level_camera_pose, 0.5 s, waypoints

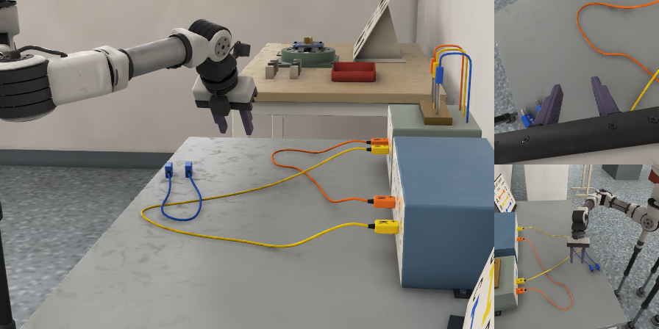R -28 352 1475, 19 83 53, 94 0 -34, 44. Camera 452, 0 28 96, 100 2 0
R493588619519583553594500466044

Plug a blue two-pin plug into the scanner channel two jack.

R472595618499583556600500501044
